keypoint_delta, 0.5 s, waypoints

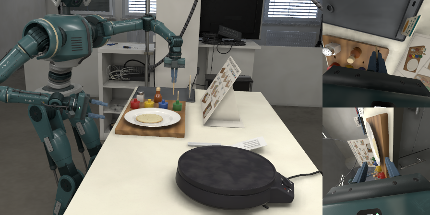R -247 511 1529, 96 24 13, -23 97 -3, 50. L 81 448 1898, 0 100 1, 100 0 -7, 3. Base. Camera 1432, 1 30 95, 100 -3 0

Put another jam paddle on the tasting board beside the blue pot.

R500501500500499500500499499 L452501411496500500505500500 B500500500
